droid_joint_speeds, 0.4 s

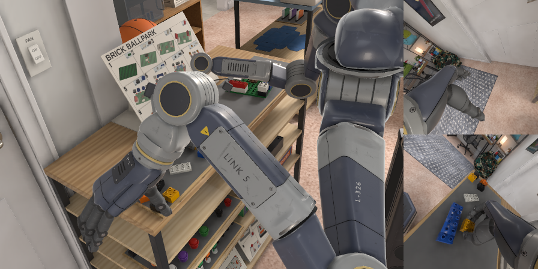R joints 32 29 -44 78 53 -82 -64, 488 -119 29, 0 -1 -100, 26 97 -1, 26, tips 15 25 124, 24 65 126, 6 66 125, -10 40 62, -21 39 56. L joints 85 71 -61 119 53 -102 49, 402 411 296, 0 0 -100, -82 -57 0, 96, tips 15 12 123, 21 -106 124, 4 -106 125, -13 -107 122, -28 -104 102. Torso joints 687. Base. Camera 144 747 755, 27 -75 -60, -96 -28 -9

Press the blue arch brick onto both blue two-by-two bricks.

[0.02, 0.21, 0.00, 0.01, 0.13, -0.13, 0.10, 0.88, 0.000, 0.000, 0.000, 0.000, 0.000, 0.000, 0.000, 0.000, 0.000, 0.000, 0.002, -0.007, -0.001, 0.000, -0.004, 0.00, 0.00, 0.00, 0.00, 0.00, 0.00, 0.00, 0.00, 0.000, 0.000, 0.000, 0.000, 0.000, 0.000, 0.000, 0.000, 0.000, 0.000, 0.000, 0.000, 0.000, 0.000, 0.000, 0.000, 0.000, 0.000, 0.000]
